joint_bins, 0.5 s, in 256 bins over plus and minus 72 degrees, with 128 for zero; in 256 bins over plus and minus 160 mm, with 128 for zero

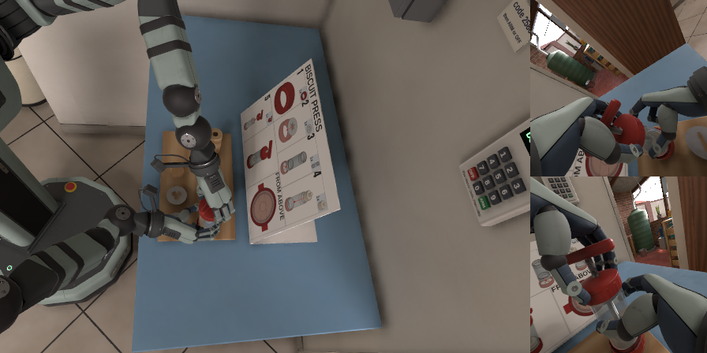R joints 83 12 49 92 -26 55 -4, 572 85 92, 43 84 -34, 89 -45 0, 47, tips 14 10 105, 20 69 105, 6 69 106, -8 36 46. L joints 122 22 41 98 24 1 -45, 572 86 147, 1 0 -100, -85 52 -1, 52, tips 16 -8 104, 17 -73 105, 3 -73 105, -11 -67 102. Torso joints 771. Base. Camera 650 -200 917, 1 48 -88, 91 35 20

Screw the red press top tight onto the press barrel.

128 128 128 128 128 128 128 153 127 98 136 129 144 131 129 143 131 128 128 128 128 128 128 128 128 128 128 170 134 150 132 128 117 129 127 120 129 127 125 128 128 128 128 128
